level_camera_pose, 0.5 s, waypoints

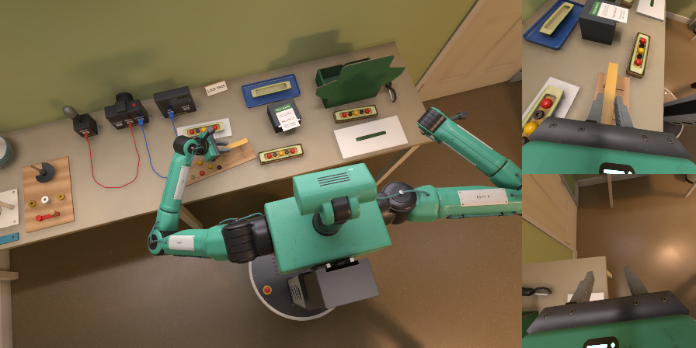R 672 1274 584, 54 82 19, 33 0 -95, 57. L -171 1373 566, 64 72 27, 39 0 -92, 22. Base. Camera 1461, -2 95 31, 100 2 0
R668818396554582519533500405057 L457843392564572527539500408022 B500500500

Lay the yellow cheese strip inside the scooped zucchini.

R668819396 L461826422560576524534504406019
